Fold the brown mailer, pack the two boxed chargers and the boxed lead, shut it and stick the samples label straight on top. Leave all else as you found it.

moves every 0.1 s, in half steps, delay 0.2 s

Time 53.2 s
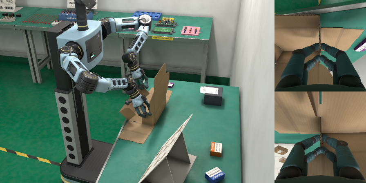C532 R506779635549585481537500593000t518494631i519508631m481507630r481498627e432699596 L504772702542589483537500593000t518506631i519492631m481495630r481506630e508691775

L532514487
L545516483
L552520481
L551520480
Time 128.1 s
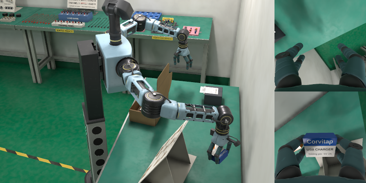C532 R585756528501600500435501424068t519457631i519541631m481542631r481457631e508692535 L572756749505600506428499569088t519552631i519448631m481448631r481552631e496686767

R479354547500390503500t500513500i500479498m500479498r500522498
R463392587500390503500t500514499i500476497m500477497r500524497
R446434624499390501500i500477497
R437466645499392501500m500478497r500523497
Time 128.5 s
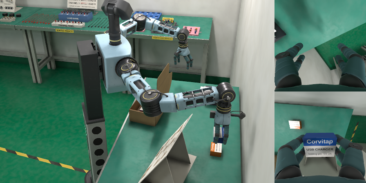C532 R583729530501600500489500401068t519457631i519542631m481542631r481457631e508690535 L572755749506600506428500569088t519552631i519448631m481448631r481552631e496685766

R431484656500390503500t500513500i500478498r500522498
R431494659501390504500t500512500i500480498m500479498r500521498
R432498661503390503500t500511500m500480498r500520498
R432498661503392503500t500512500
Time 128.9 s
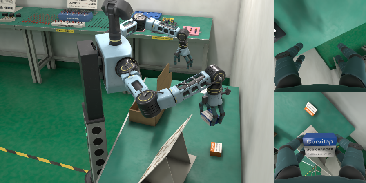C532 R575720551501600499548498413068t519457631i519542631m481542631r481457631e504691534 L572755749506600506428500569088t519552631i519448631m481448631r481552631e496685767

R431500662503392503500t500513499i500478497m500478497r500522498
R430498661503390503500t500514499i500477497m500477497r500523497
R431504659503390503500i500476497r500524497e560474528
R432514655503390503500i500477497r500523497e565464533
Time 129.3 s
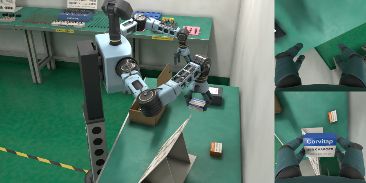C532 R565720577501600499590499456068t519457631i519542631m481542631r481457631e506690534 L572755749506600506428500569088t519552631i519448631m481448631r481552631e496685766

R443518626503408503500t500513499i500478497m500478497r500522497e560466533
R461514580501442501500e538474524
R479506536501472501500t500512500i500479498m500479498r500521498
Rt500511500i500480498m500480498r500520498
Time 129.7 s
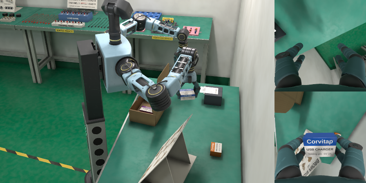C532 R555722602501600499599499514068t519457631i519542631m481542631r481457631e516685539 L572755749506600506428500569088t519552631i519448631m481448631r481552631e496685766

Ri500481498m500481498r500519499
Rt500512500i500479498m500480498r500520499
R499498501501500501500t500513499i500478497m500478497r500522497
Rt500514499i500476497m500477497r500524497
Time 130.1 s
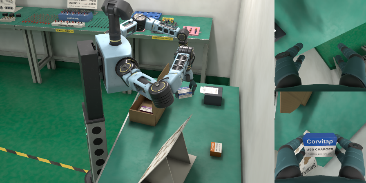C532 R552723606500600500596500526068t519457631i519542631m481542631r481457631e518684540 L572755749506600506428500569088t519552631i519448631m481448631r481552631e496685767

Rt500515499i500475496m500475496r500525497 B500500498
Rm500476496 B500499492
Rt500513499i500477497m500477497r500523497 B500497482
B500496473
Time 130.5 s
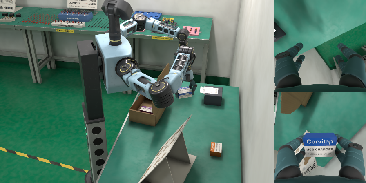C532 R553723607500600500597500526068t519457631i519542631m481542631r481457631e518684540 L572755749506600506428500570088t519552631i519448631m481448631r481552631e496685766

Rt500512500i500479498m500479498r500521498 B500495464
R497500497 B500493456
Ri500480498m500481498r500520498 B500492448
Ri500479498m500479498r500521498 B500491441
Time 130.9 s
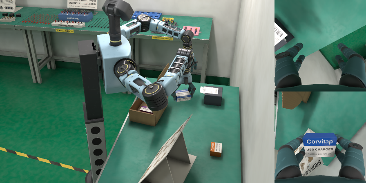C532 R549723598500600500598500519068t519457631i519541631m481541631r481457631e510683534 L580755738506600506434500575088t519552631i519448631m481448631r481552631e505685761

Rt500514499i500477497m500477497r500523497 B500491435
Ri500476497m500476497r500524497 B499490430
Rt500515499 B499489425
Rt500514499m500477497 B500488422
